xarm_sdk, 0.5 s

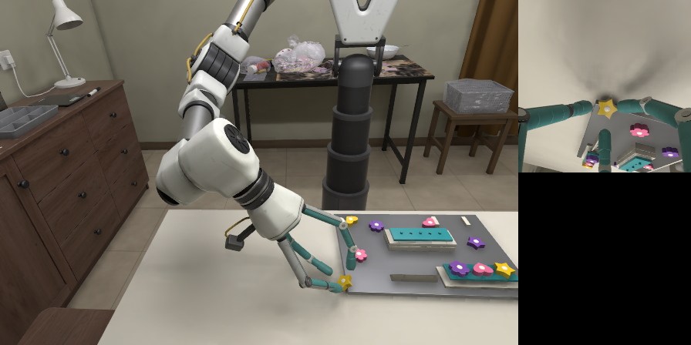R 608 -55 38, -7 60 -80, -99 8 14, 34, tips 0 -24 200, 21 12 200, -20 12 199. Camera 992 -89 467, -84 -19 -52, -19 98 -6
arm.set_servo_cartesian([608.4, -54.5, 37.7, 169.8, 35.8, -100.4])
arm.set_gripper_position(167)
arm.move_thumb(0.0, -23.5, 199.8)
arm.move_index(20.7, 11.7, 199.6)
arm.move_middle(-20.0, 11.9, 199.5)

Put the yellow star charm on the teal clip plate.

arm.set_servo_cartesian([608.1, -51.3, 33.8, 170.9, 35.3, -99.8])
arm.set_gripper_position(174)
arm.move_thumb(0.0, -24.0, 200.0)
arm.move_index(21.5, 12.0, 199.8)
arm.move_middle(-20.8, 12.5, 199.7)
